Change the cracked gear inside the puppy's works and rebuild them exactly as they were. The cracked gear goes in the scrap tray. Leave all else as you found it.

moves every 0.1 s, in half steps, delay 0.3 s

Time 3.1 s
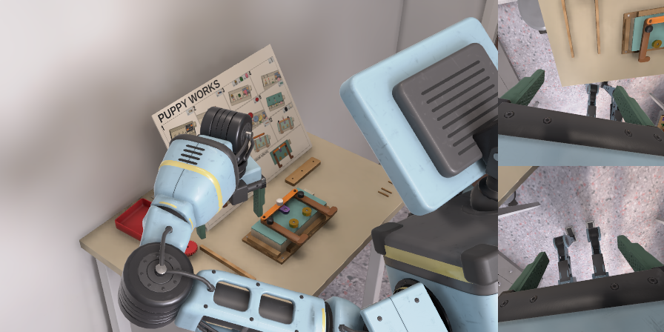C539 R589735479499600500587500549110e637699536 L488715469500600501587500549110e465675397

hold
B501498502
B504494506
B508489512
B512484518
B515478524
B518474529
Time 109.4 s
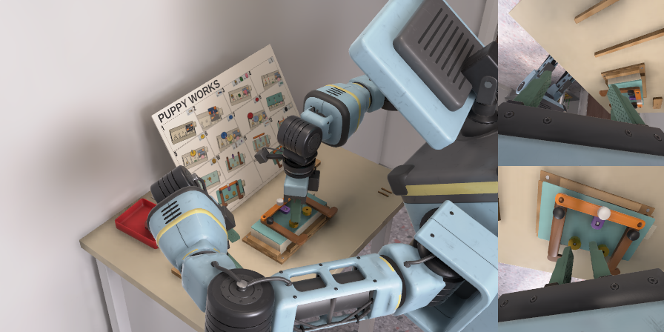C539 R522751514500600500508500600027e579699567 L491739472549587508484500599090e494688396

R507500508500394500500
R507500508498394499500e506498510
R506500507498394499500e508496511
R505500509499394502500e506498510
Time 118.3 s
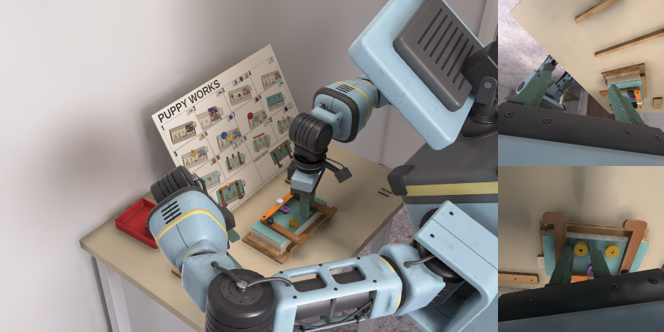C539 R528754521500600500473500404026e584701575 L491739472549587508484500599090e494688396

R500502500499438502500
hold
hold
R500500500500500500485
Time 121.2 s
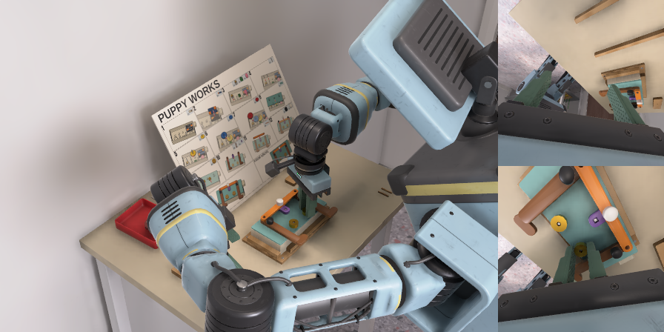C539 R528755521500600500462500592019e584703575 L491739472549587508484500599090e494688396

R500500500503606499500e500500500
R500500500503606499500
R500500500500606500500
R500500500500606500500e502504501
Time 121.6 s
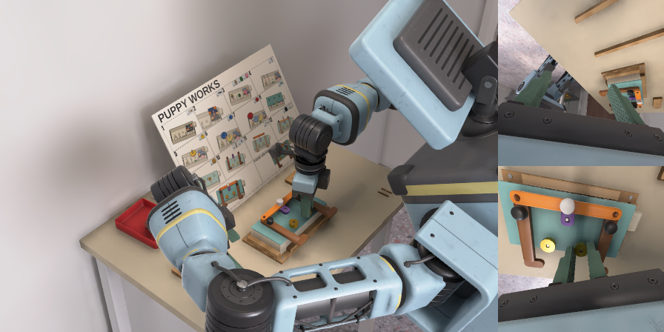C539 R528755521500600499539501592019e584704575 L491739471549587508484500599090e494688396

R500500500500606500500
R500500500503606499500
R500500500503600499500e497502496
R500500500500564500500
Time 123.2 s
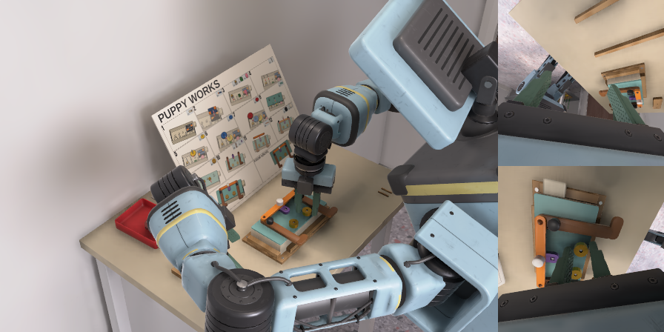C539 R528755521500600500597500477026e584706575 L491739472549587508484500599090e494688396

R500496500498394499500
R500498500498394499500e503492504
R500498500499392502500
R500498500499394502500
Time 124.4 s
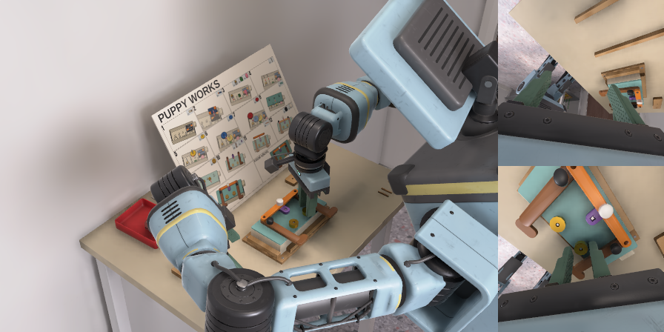C539 R528753521500600499451501587026e584703575 L491739471549587508484500599090e494688396

R500500500499394502500
R500500500497392501500
R500500500498392499500e500496500
R500500500500394500500
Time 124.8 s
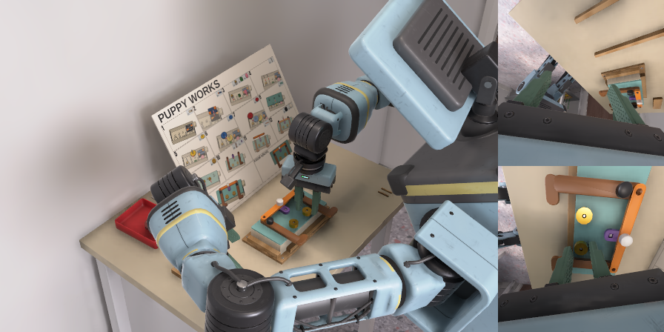C539 R528754521500600500407500537026e584702575 L491739472549587508484500599090e494688396

R500500500500394500500
R500500500500394500500
R500500500499394502500e498496499
R500502500497394501500
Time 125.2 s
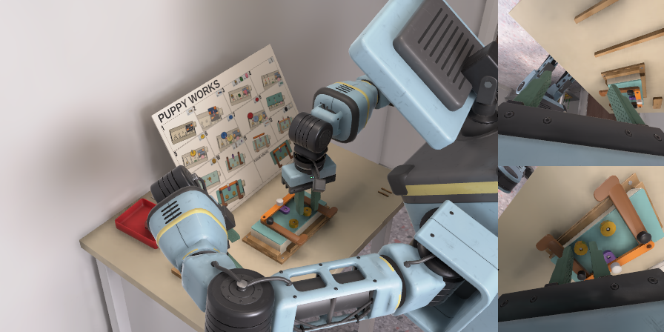C539 R528753521500600500413500451026e584702575 L491739471549587508484500599090e494688396

R500504500498392499500
R500506500500394500500e500498500
R500504500500394500500
R500502500500400500500
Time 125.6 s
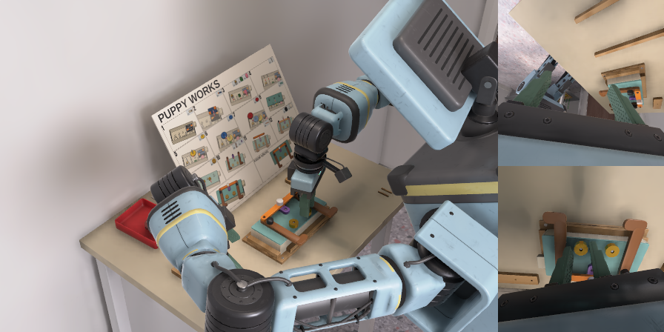C539 R528754521500600500463500407026e584702575 L491739471549587508484500599090e494688396

R500502500498436499500
hold
R500500500500496500500
R500500500500500500484
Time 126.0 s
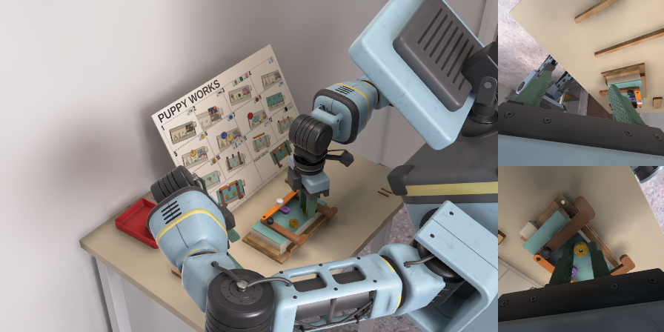C539 R528755521500600500544500410026e584702575 L491739471549587508484500599090e494688396

hold
hold
hold
R500500500500508500500
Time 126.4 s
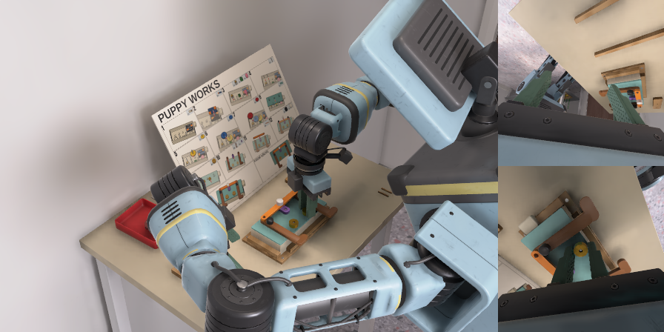C539 R528755521500600500548500412020e584702575 L491739471549587508484500599090e494688396

R500500500500544500500
R500500500500582500500e500498500
R500500500502602501500
R500500500502606501500
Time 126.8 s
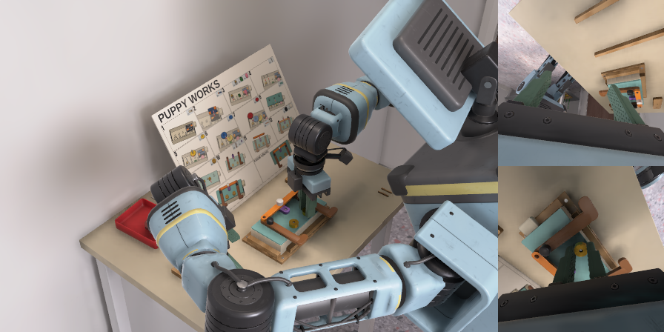C539 R528755521500600500542500409019e584702575 L491739471549587508484500599090e494688396

R500500500502606501500e500498500
R500500500503606499500
R500500500501606498500
R500500500501606498500e500500500
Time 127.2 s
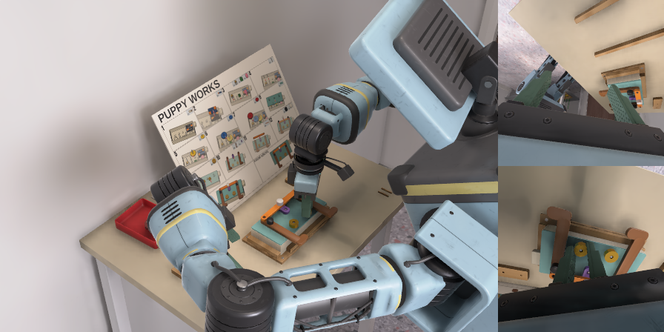C539 R528755521500600499470499405019e584703575 L491739472549587508484500599090e494688396

R500500500503606499500
R500500500503606499500
R500500500501606498500
R500500500500608500500e500500500
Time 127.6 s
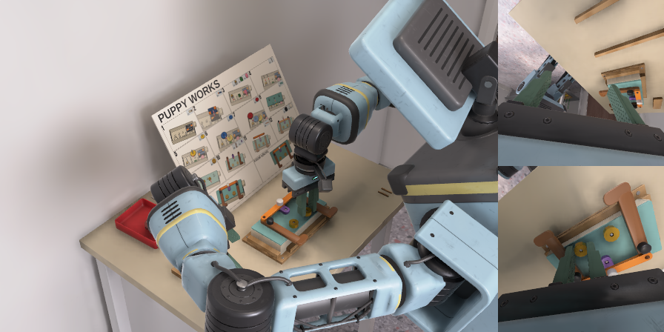C539 R528755521500600499411500454019e584703575 L491739472549587508484500599090e494688396

R500500500500606500500
R500500500500606500500
R500500500501606498500e500500500
R500500500501606498500
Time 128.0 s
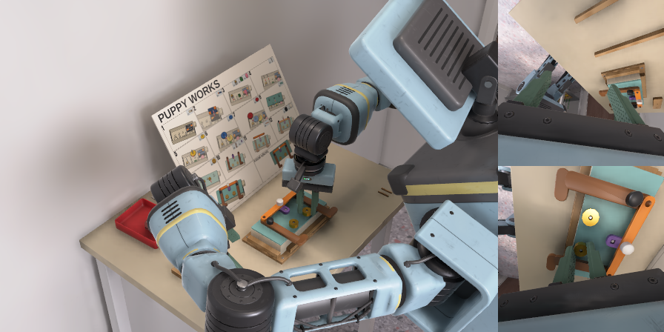C539 R528755521500600500405500530019e584703575 L491739472549587508484500599090e494688396

R500500500503606499500
R500500500502606501500
R500500500502606501500e500500500
R500500500500606500500
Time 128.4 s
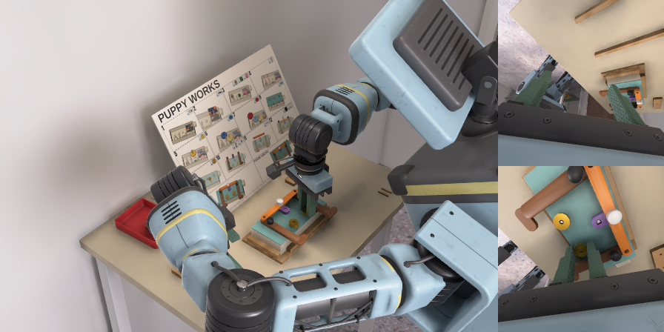C539 R528755521500600500453500588019e584704575 L491739471549587508484500599090e494688396

R500500500500606500500
R500500500503608499500e497502496
R500500500503608499500
R500500500502606501500
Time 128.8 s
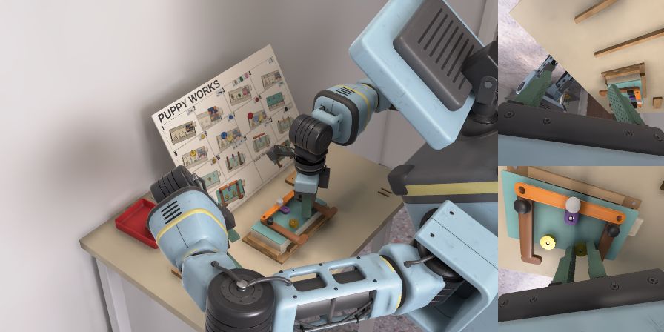C539 R528755521500600499529501596019e584705575 L491739472549587508484500599090e494688396

R500500500500604500500e500502500
R500500500500606500500
R500500500500606500500
R500500500501600498500e502504501
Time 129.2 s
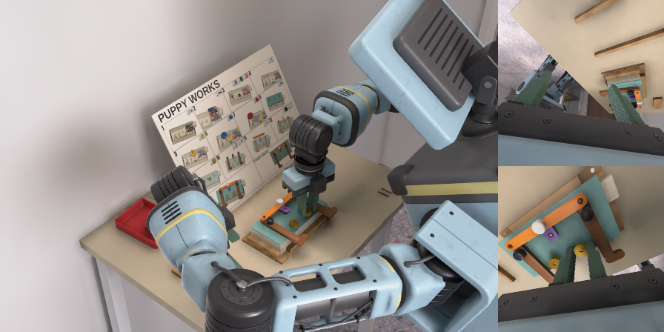C539 R528755521500600500588500547019e584706574 L491739471549587508484500599090e494688396

R500500500501562498500
R500500500500524500500
hold
hold
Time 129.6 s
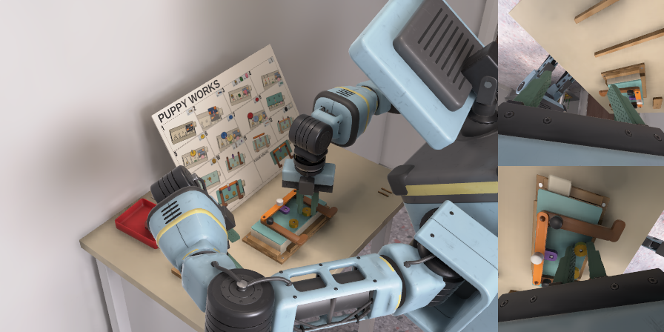C539 R528755521500600499598500482019e584707574 L491739472549587508484500599090e494688396

R500500500500500500510
R500500500500500500507
hold
hold
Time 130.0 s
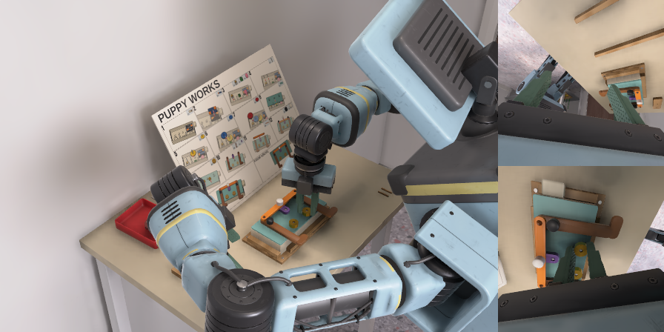C539 R528755521500600500596500471021e584707574 L491739471549587508484500599090e494688396

R500500500500492500500
R500500500500456500500
R500498500500418500500
R500496500500398500500
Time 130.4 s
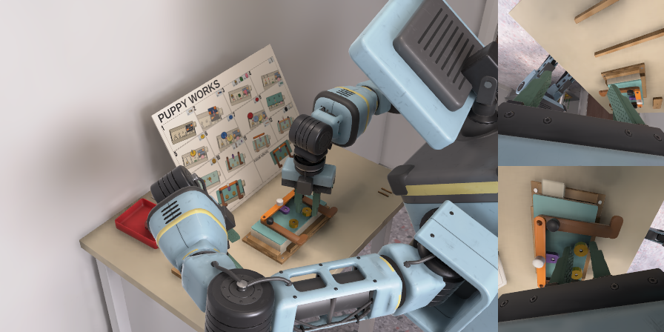C539 R528755521500600500596500471026e584707574 L491739472549587508484500599090e494688396

R500496500500394500500e501486503
R500496500498392499500
R500496500498394499500
R500498500500394500500
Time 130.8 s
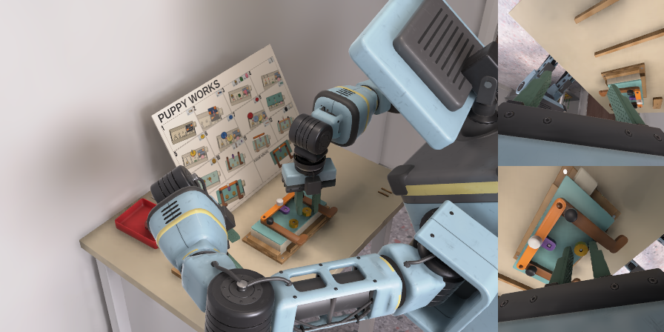C539 R528754521500600500598500521026e584706574 L491739472549587508484500599090e494688396

R500498500500394500500
R500500500498394499500e503492504
R500500500497394501500
R499502502499394502500
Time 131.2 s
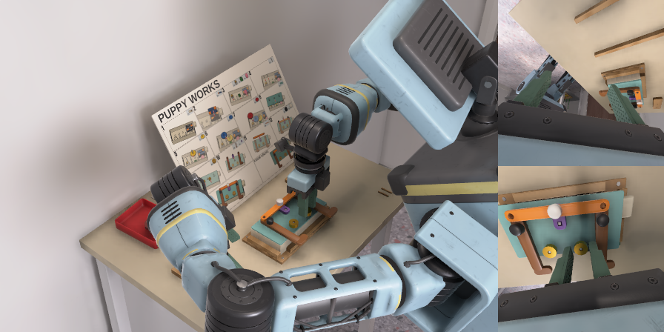C539 R528754521500600500545500589026e584705575 L491739472549587508484500599090e494688396

R500504500500394500500
R500504500500394500500
R500504500500392500500e500494500
R500504500500394500500
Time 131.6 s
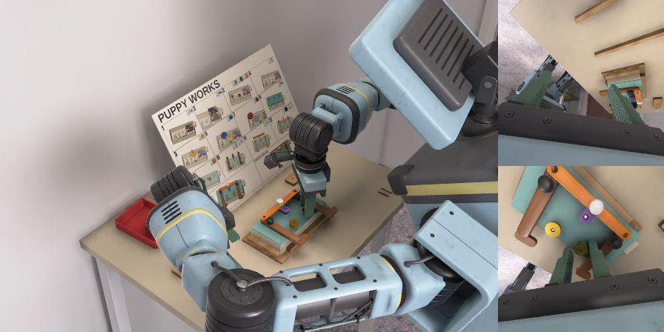C539 R528754521499600500478500598026e584704575 L491739472549587508484500599090e494688396

R500502500500400500500
R501502498498436499500
hold
R500500500500496500500
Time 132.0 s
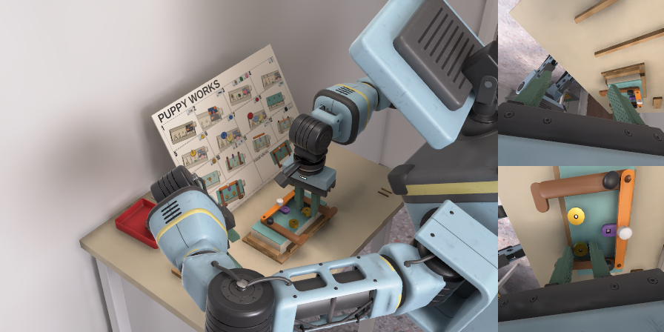C539 R528754521500600500416500554026e584703575 L491739472549587508484500599090e494688396

R499500502500500500485
hold
R500500500
hold
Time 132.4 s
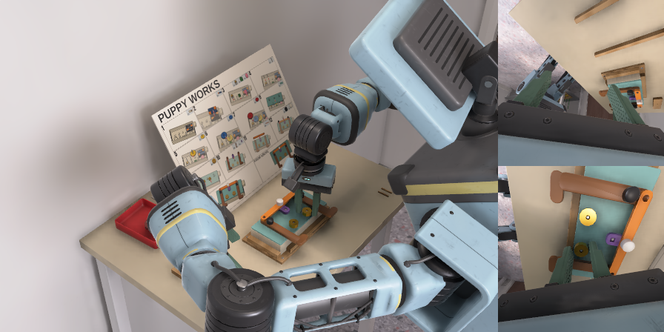C539 R528755521500600500404500528026e584704575 L491739471549587508484500599090e494688396

R500500500500508500500
R500500500500544500500
R500500500502582501500e498494499
R500500500502602501500
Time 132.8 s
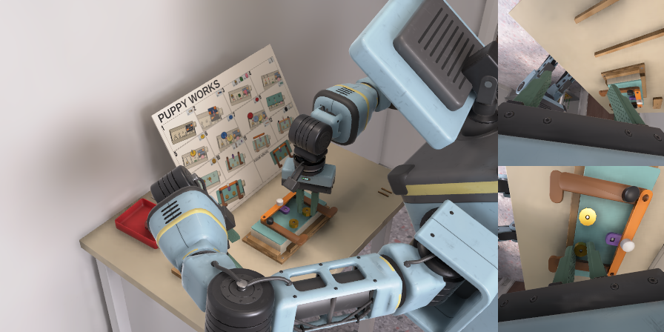C539 R528755521500600500404500529019e584704575 L491739472549587508484500599090e494688396

R500500500502606501500
R500500500500606500500
R500500500500606500500e500502500
R500500500501606498500
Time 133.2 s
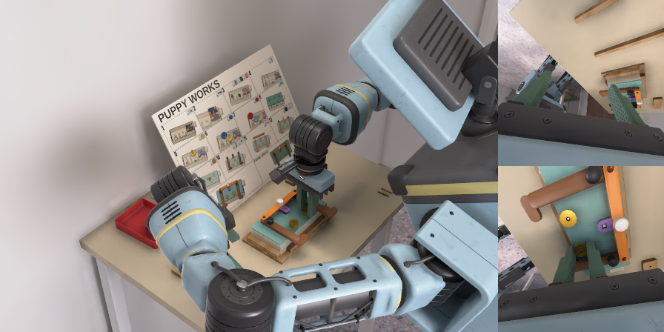C539 R528755521500600500430500571019e584704575 L491739472549587508484500599090e494688396

R500500500501606498500
R500500500502608501500e500502500
R500500500502606501500
R500500500503606499500
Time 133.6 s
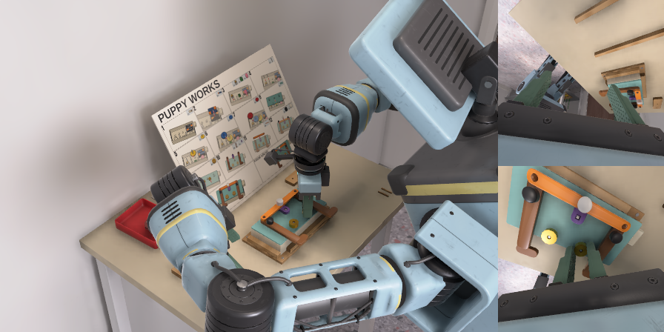C539 R528755521500600499510501599019e584705575 L491739471549587508484500599090e494688396

R500500500501606498500e497502496
R500500500500606500500
R500500500502606501500
R500500500503608499500e499504497
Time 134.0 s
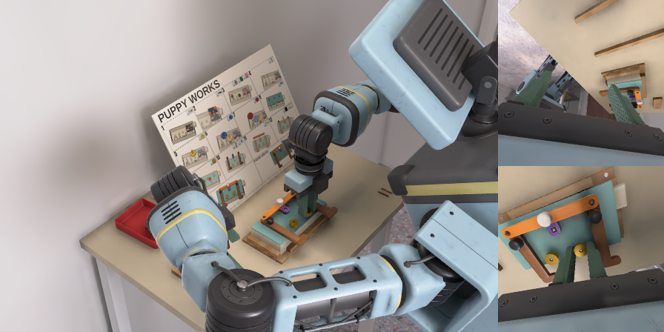C539 R528755521500600500578500563019e584706575 L491739471549587508484500599090e494688396

R500500500500602500500
R500500500500564500500
R500500500500526500500
R500500500500506500500
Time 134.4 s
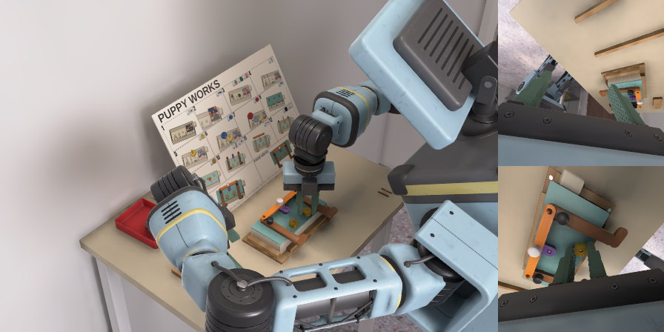C539 R528755521500600500600500491020e584707574 L491739471549587508484500599090e494688396

hold
R500500500500502500510
R500500500500502500506
R502496501
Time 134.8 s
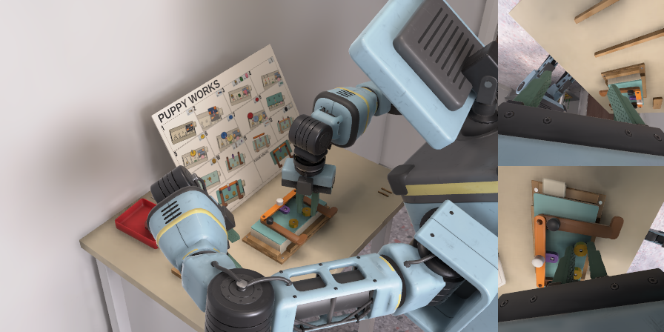C539 R528755521500600500596500472021e584707574 L491739471549587508484500599090e494688396

R503472504
R507446508500500500511
R528434520
R551438537500500500519e536466546
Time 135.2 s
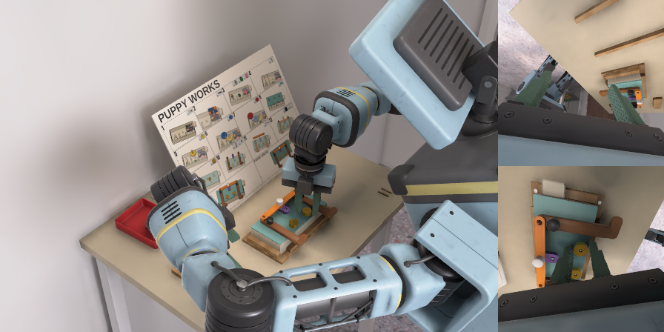C539 R529754521500600500596500472027e584707574 L491739472549587508484500599090e494688396

R566446551e555454562
R575454556500500500538e567452565
R579456557e576446563
R574462555e576450554
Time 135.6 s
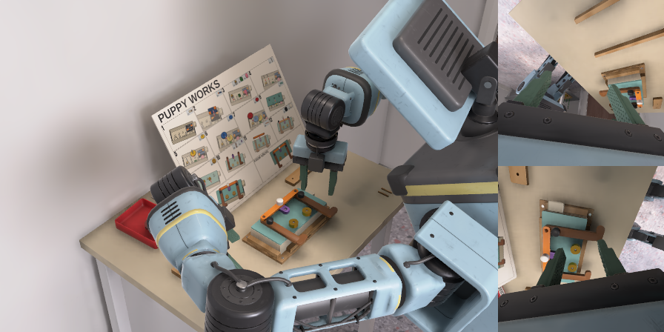C539 R534742525499600500596500472052e588701580 L491739471549587508484500599090e494688396

R545476535e546468529
R516492512499500497500e517490510
hold
hold
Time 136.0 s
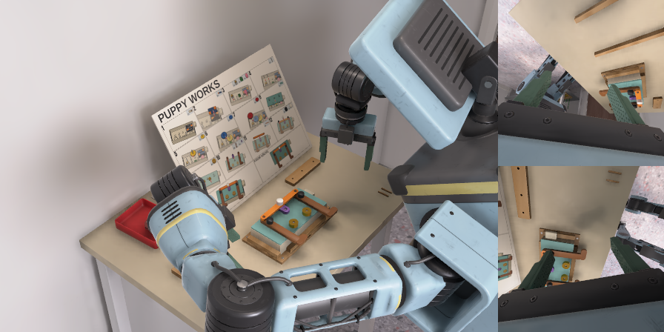C539 R552732539499600500596501471090e604690593 L491739472549587508484500599090e494688396

hold
hold
hold
hold
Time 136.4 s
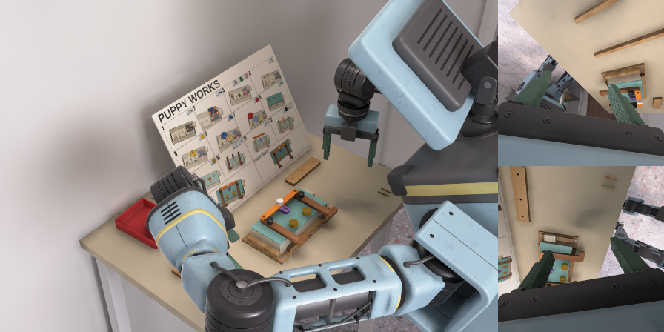C539 R552732539500600500596500472090e606689594 L491739471549587508484500599090e494688396

hold
hold
hold
hold
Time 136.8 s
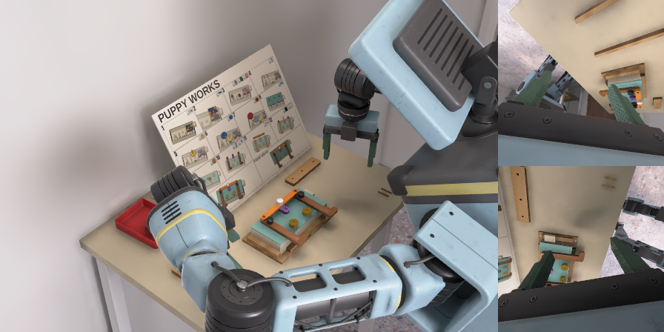C539 R552732539500600500596500472090e606689594 L491739471549587508484500599090e494688396

hold
hold
hold
hold
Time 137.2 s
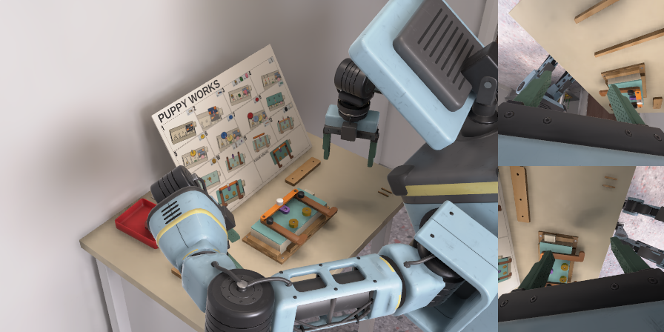C539 R552732539500600500596500472090e606689594 L491739472549587508484500599090e494688396

done
